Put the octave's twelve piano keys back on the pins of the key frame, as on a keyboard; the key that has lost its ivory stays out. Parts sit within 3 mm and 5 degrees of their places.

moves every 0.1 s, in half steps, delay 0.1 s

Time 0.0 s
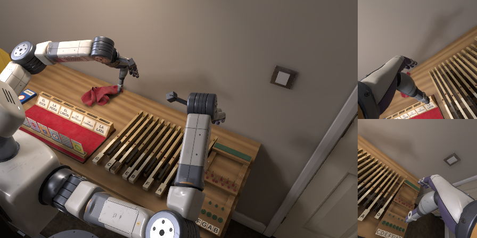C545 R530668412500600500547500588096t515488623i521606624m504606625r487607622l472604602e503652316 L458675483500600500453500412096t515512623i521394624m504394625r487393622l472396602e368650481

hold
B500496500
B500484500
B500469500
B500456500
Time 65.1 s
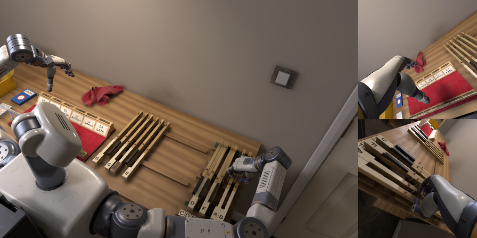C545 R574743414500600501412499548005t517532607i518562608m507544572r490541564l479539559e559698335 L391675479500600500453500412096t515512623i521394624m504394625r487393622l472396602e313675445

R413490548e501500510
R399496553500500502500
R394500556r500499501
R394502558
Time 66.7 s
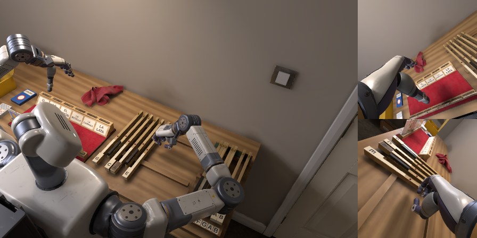C545 R493744457498600501412498547005t517532607i518562608m507544574r490540566l479539559e549705372 L391675479500600500453500412096t515512623i521394624m504394625r487393622l472396602e313675445

R441522533
R464514518
R485506508
R494502503
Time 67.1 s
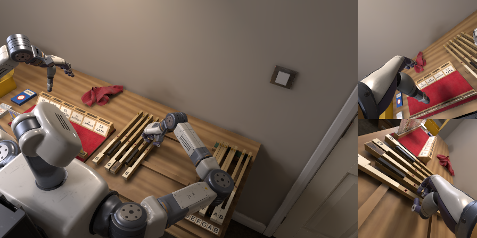C545 R482748463498600501412498547005t517532607i518562608m507544574r490540566l479539559e543707381 L391675480500600500453500412096t515512623i521394624m504394625r487393622l472396602e313675445

hold
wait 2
R500508498
R500516498
R500516498
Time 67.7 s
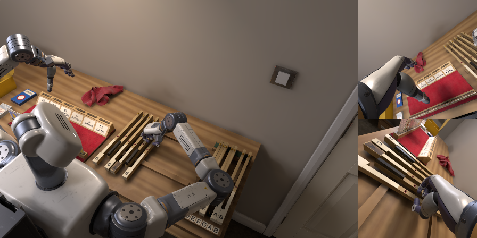C545 R482748463498600501412498547005t517532607i518562608m507544574r490540566l479539559e543708381 L391675479500600500453500412096t515512623i521394624m504394625r487393622l472396602e313675445

R502510500
hold
hold
hold
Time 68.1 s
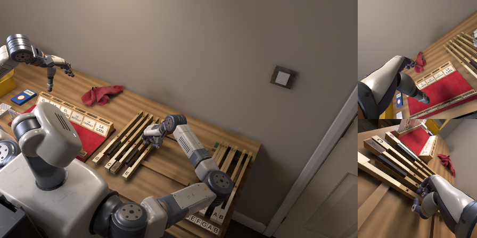C545 R482750463498600501412498547005t517532607i518562608m507544574r490540566l479539559e542709381 L391675479500600500453500412096t515512623i521394624m504394625r487393622l472396602e313675445

Rt500505500i500495500
hold
Ri500495500
Rt500498499i500499499
R500502498t501500498i501498498m500500499r500501498l500500499
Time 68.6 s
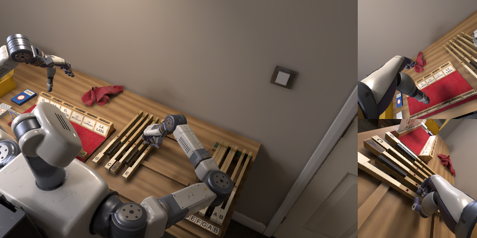C545 R482750463498600501412498547001t517535607i518558609m507544574r490540566l479539559e542709381 L391675479500600500453500412096t515512623i521394624m504394625r487393622l472396602e313675445

Rm500500497r500500497l500500498
R500500500i500498499r500500497l501500497
R500498500m500500497r500500497
R500492500r500501498l500501498
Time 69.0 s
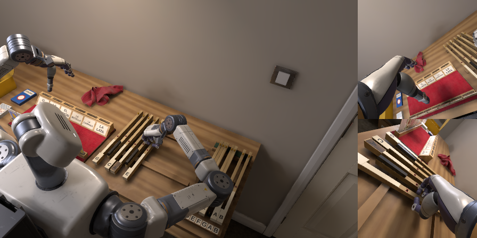C545 R482751463498600501412498547001t518534606i519558607m507544571r490540564l479539557e543709381 L391675479500600500453500412096t515512623i521394624m504394625r487393622l472396602e313675445

R500474500m500500498
R500454500r500501499
R500440500
R500438502
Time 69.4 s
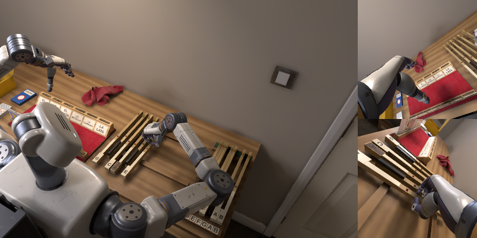C545 R482746462498600501412498547001t518534606i518558608m507544569r490541562l478540555e543707381 L391675480500600500453500412096t515512623i521394624m504394625r487393622l472396602e313675445

R500460500e503472508
R498482500e502486502
Re500494502
R500500500
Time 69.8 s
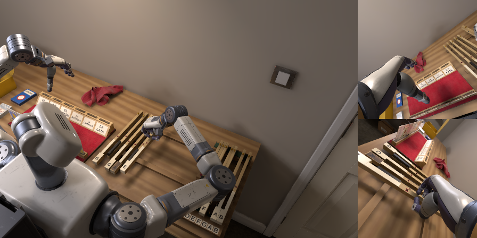C545 R482738463498600501412498547001t518534606i518558608m507544569r490541561l478540555e544702382 L391675479500600500453500412096t515512623i521394624m504394625r487393622l472396602e313675445

hold
R508498497
R521494490
R544486477500498500500
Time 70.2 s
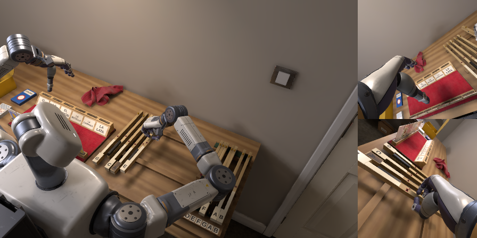C545 R482738462498600501412498547001t518534606i518558608m507544569r490541561l478540555e544702382 L391675480500600500453500412096t515512623i521394624m504394625r487393622l472396602e313675445

R568480462
R589478452
R599484447498498500500
R600490445e532490430
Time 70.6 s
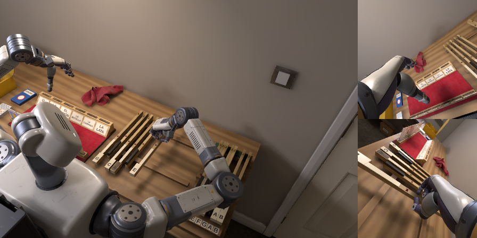C545 R495734456498600501412498547001t518534606i518558608m507544569r490541561l478540555e549702373 L391675480500600500453500412096t515512623i521394624m504394625r487393622l472396602e313675445

R601496447e528490430
R601498447500498500500e525492431
R601500447e519494436
R603500446500498500500e515494440
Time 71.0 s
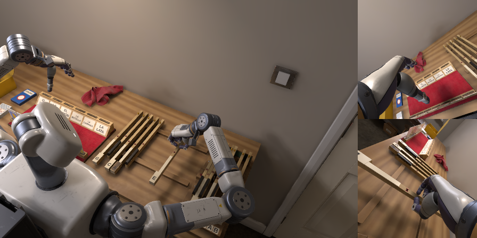C545 R515733445498600501411498545001t518534606i518558608m507544569r490541561l478540555e555700359 L391675480500600500453500412096t515512623i521394624m504394625r487393622l472396602e313675445

R603500446498498500500e512492444
R602502444498498500500e510490449
R601500447t499502500i501497499e509486453
R595502449
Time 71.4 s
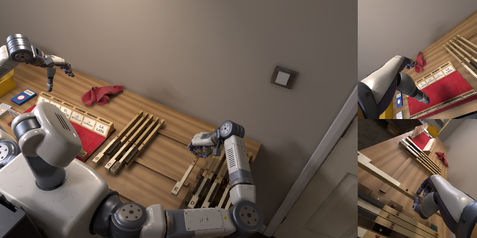C545 R535733434498600501410498544001t518534606i518558608m507544569r490541561l478540555e558699347 L391675479500600500453500412096t515512623i521394624m504394625r487393622l472396602e313675445

R585504454
R563510467
R536512482
R515510492
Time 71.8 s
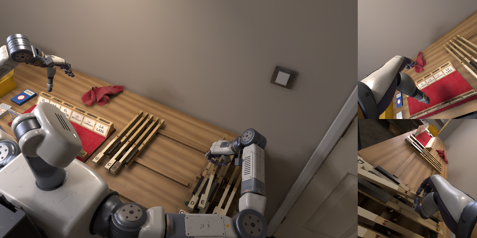C545 R552734426497600501410497544001t517534607i519557608m507544569r490541561l478540555e559697340 L391675479500600500453500412096t515512623i521394624m504394625r487393622l472396602e313675445

hold
R500502500
hold
hold
R498498500495512492500
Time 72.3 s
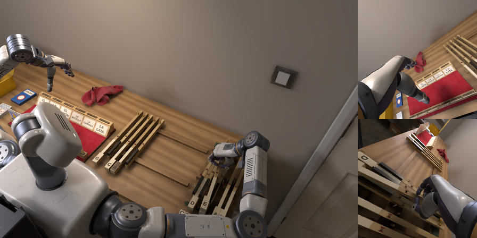C545 R554736425498600500410498544001t517534607i519557608m507544569r490541561l478540555e559698340 L391675479500600500453500412096t515512623i521394624m504394625r487393622l472396602e313675445

R496498500492522485500
R496496500494520487500
hold
hold
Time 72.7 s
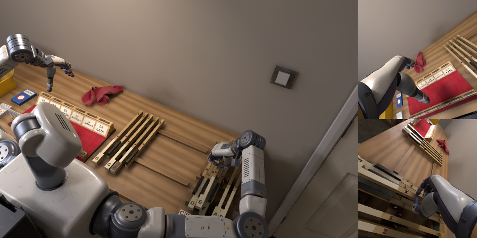C545 R554735424505600497416506554001t517534607i519557608m507544569r490541561l478540555e559696338 L391675479500600500453500412096t515512623i521394624m504394625r487393622l472396602e313675445

hold
R500500500502502500500
R500500498t501503498
R500506498
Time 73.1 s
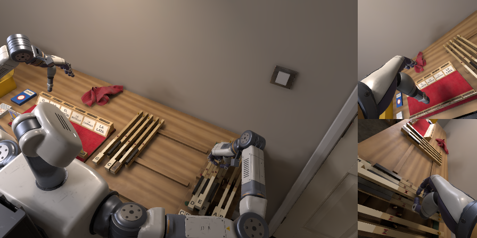C545 R554735425505600497417506555001t517534607i519557608m507544569r490541561l478540555e559696337 L391675480500600500453500412096t515512623i521394624m504394625r487393622l472396602e313675445

R500512500
R500520500
R500524500
R500526500
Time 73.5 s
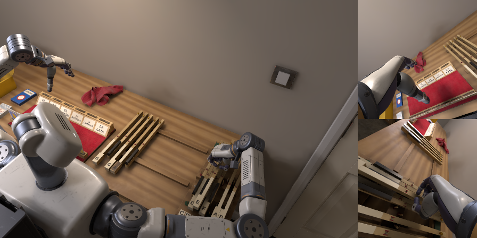C545 R554738424505600497417506555001t517534607i519557608m507544569r490541561l478540555e559697337 L391675480500600500453500412096t515512623i521394624m504394625r487393622l472396602e313675445

R500524500
R500524502498502502500
R500520502496502502500
R500512500
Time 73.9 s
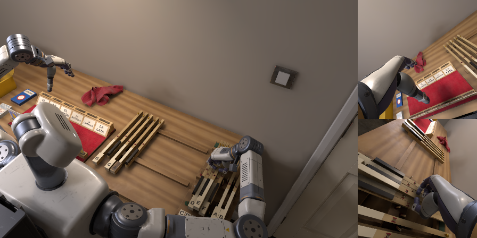C545 R554743425504600497417505555001t517534606i519557608m507544569r490541561l478540555e559699337 L391675480500600500453500412096t515512623i521394624m504394625r487393622l472396602e313675445

R500504500
hold
hold
Rt500502499i500498499
Rt500501500i500499500
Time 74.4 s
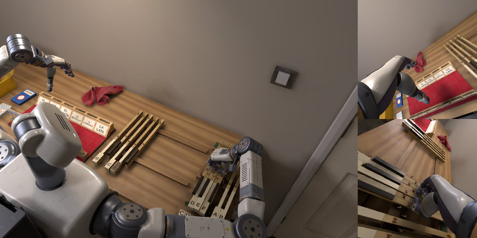C545 R554744424504600496417506555001t517534606i519557608m507544569r490541561l478540555e559699337 L391675479500600500453500412096t515512623i521394624m504394625r487393622l472396602e313675445

Rt500499500i500501500
Rt500497500i500503500
Ri500505500m500500501r500500501
Rt500499500i499503500m500500503r500500502l500500502
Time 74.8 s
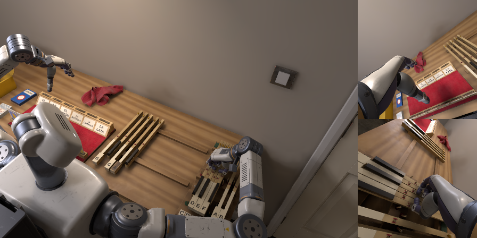C545 R554744425504600496417506555004t517532606i519559608m507544569r490541561l478540555e559699337 L391675479500600500453500412096t515512623i521394624m504394625r487393622l472396602e313675445

R500498500i499502500m500500504r500499503
R496492502r500499503
R489488507m499500502r500500502l500500501
R466486522500498502500m499500502r500500502l500500501
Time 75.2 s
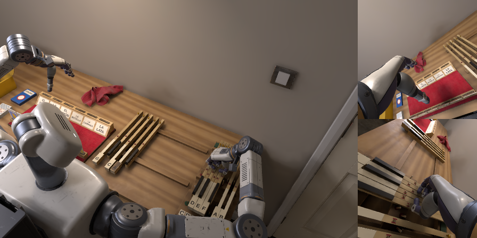C545 R554743425504600496417506555006t517532606i518562608m507544572r490540565l478540557e559699337 L391675479500600500453500412096t515512623i521394624m504394625r487393622l472396602e313675445

R442488537500496502500e499496528
R419492553502496502500m500500501
R410498560502496502500l501499501
R404500563502496504500
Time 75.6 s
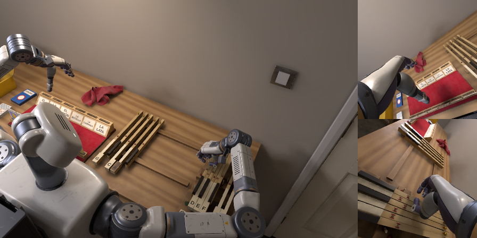C545 R541741433503600497416504554006t517532606i518562608m506544574r490540566l478540558e558699343 L391675479500600500453500412096t515512623i521394624m504394625r487393622l472396602e313675445

R404500563502496504500
R402500563504496504500
R402500563504494502500e480510571
R402500563502494504500e476506573
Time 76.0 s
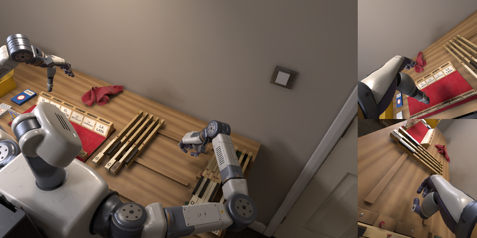C545 R522741445501600498414502551006t517532606i518562608m506543574r490540566l479539559e556702355 L391675479500600500453500412096t515512623i521394624m504394625r487393622l472396602e313675445

R404500563502496504500e472506576
R404502563502496504500e468506574
R404504563504496502500
R404510561504496502500
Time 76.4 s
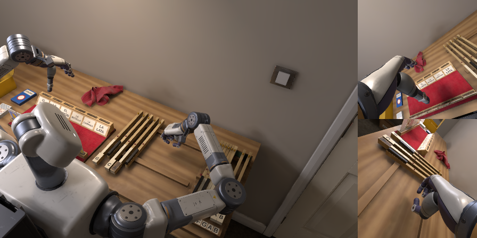C545 R503741458499600499412499548006t517532606i518562608m506543574r490540566l479539559e550703370 L391675479500600500453500412096t515512623i521394624m504394625r487393622l472396602e313675445

R404520557502498502500
R409526550
R419526545
R443522532
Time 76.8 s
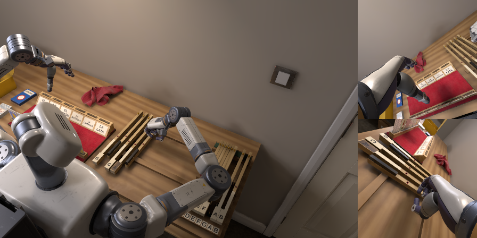C545 R484745469498600500412498547006t517532606i518562608m506543574r490540566l479539559e541706385 L391675480500600500453500412096t515512623i521394624m504394625r487393622l472396602e313675445

R464514518
R485506508
hold
hold
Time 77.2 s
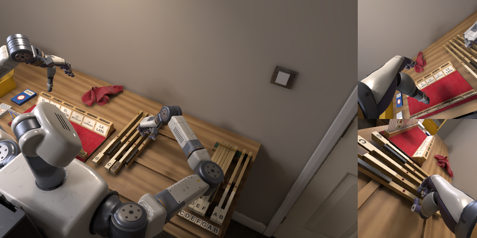C545 R477748473498600501412498547006t517532606i518562608m506543574r490540566l479539559e535708390 L391675479500600500453500412096t515512623i521394624m504394625r487393622l472396602e313675445

hold
R502508498
R502516498e504500496
R502516498
R502510500
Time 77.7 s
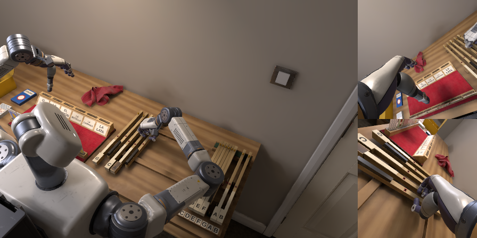C545 R477750472498600501412498547006t517532606i518562608m506543574r490540566l479539559e536708390 L391675479500600500453500412096t515512623i521394624m504394625r487393622l472396602e313675445

hold
hold
hold
Rt500505500i500495500
hold
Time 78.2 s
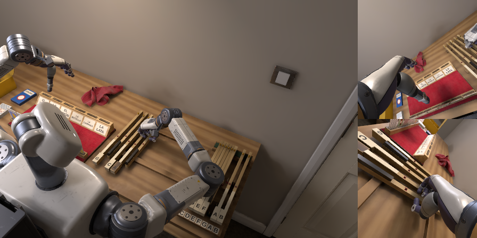C545 R477750472498600501412498547005t517532606i518562608m506543574r490540566l479539559e536708390 L391675479500600500453500412096t515512623i521394624m504394625r487393622l472396602e313675445

Ri500495500
Rt500497500i500499500
Rt501499499i501497498m500500499r500500499l500500499
Rm500500497r500500497l500500498
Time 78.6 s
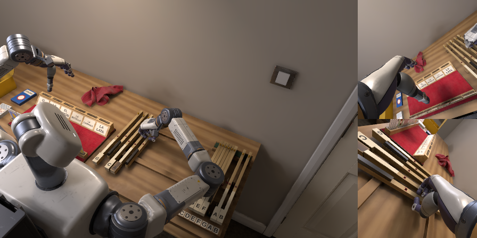C545 R477750472498600501412498547001t517534607i518558608m506543574r490540566l479539559e536708390 L391675479500600500453500412096t515512623i521394624m504394625r487393622l472396602e313675445

R500500500t500501499m500500497l500500498
R500496500t500502499m500500497r500500497l500501498
R500484500m500500498l500501498
R500464500m500500498r500501498
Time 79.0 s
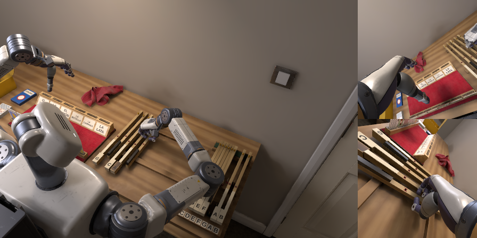C545 R478750472498600501412498547001t518534606i519557607m506544570r490540563l479540556e536708390 L391675479500600500453500412096t515512623i521394624m504394625r487393622l472396602e313675445

R500448500
R500438500
R500446500
R500470500
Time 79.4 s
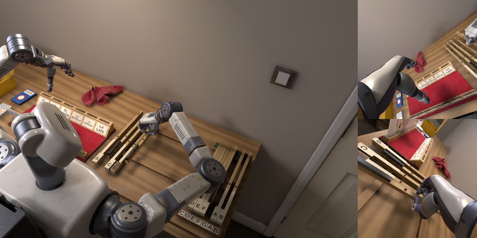C545 R478740472498600501412498547001t518534606i519557607m506544569r490541561l478540555e537704391 L391675479500600500453500412096t515512623i521394624m504394625r487393622l472396602e313675445

hold
hold
R513496494
R530490485
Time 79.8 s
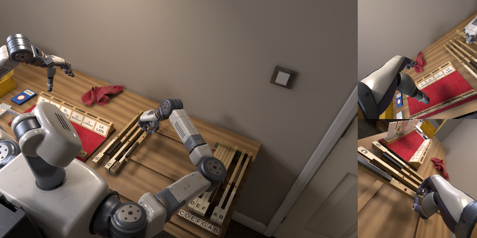C545 R478738472498600501412498547001t518534606i519557607m506544569r490541561l478540555e537703391 L391675480500600500453500412096t515512623i521394624m504394625r487393622l472396602e313675445

R557482470
R578478455e544486447
R595480447500502498500
R599486445
